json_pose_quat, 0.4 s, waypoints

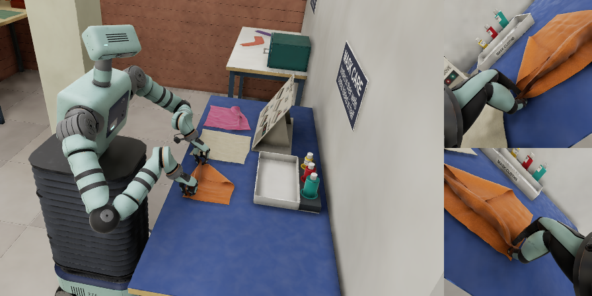R 444 -130 11, -1 10 -99, 100 1 -1, 2, tips 13 27 103, 14 46 103, 5 37 54. L 442 90 10, 0 -10 -100, -100 -1 1, 0, tips 13 -30 103, 14 -48 103, 5 -37 53. Base. Camera 685 -1183 911, -10 84 -53, 98 16 7
{"right": {"position": [0.444, -0.130, 0.011], "rotation": [0.039, -0.702, -0.711, -0.032], "gripper": 0.002, "thumb": [0.013, 0.027, 0.103], "index": [0.014, 0.046, 0.103], "middle": [0.005, 0.037, 0.054]}, "left": {"position": [0.442, 0.090, 0.010], "rotation": [0.037, 0.710, -0.702, 0.033], "gripper": 0.000, "thumb": [0.013, -0.030, 0.103], "index": [0.014, -0.048, 0.103], "middle": [0.005, -0.037, 0.053]}, "base": [0.000, 0.000, 0.000]}

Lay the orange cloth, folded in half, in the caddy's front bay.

{"right": {"position": [0.447, -0.130, 0.012], "rotation": [0.038, -0.702, -0.711, -0.032], "gripper": 0.000, "thumb": [0.014, 0.035, 0.101], "index": [0.015, 0.040, 0.101], "middle": [0.005, 0.037, 0.056]}, "left": {"position": [0.444, 0.090, 0.010], "rotation": [0.039, 0.710, -0.703, 0.030], "thumb": [0.014, -0.036, 0.101], "index": [0.014, -0.043, 0.102], "middle": [0.005, -0.036, 0.057]}, "base": [0.000, 0.000, -0.001]}
